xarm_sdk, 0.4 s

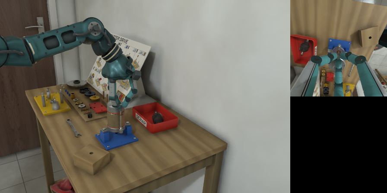R 564 -6 152, 5 1 -100, -91 42 -4, 8, tips 0 -13 153, 11 7 152, -10 6 152. Base. Camera 187 -659 494, 54 75 -39, 81 -58 2
arm.set_servo_cartesian([563.5, -5.5, 151.6, -177.7, 1.6, -114.9])
arm.set_gripper_position(48)
arm.move_thumb(0.0, -13.2, 152.8)
arm.move_index(11.3, 6.5, 152.3)
arm.move_middle(-9.7, 5.6, 151.9)
base.move(0.0, 0.0, 0.0)

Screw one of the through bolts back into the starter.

arm.set_servo_cartesian([564.5, -6.1, 150.5, -179.1, 2.9, -161.8])
arm.set_gripper_position(0)
arm.move_thumb(0.0, -1.0, 146.8)
arm.move_index(-2.2, -1.5, 144.4)
arm.move_middle(2.8, -1.7, 144.8)
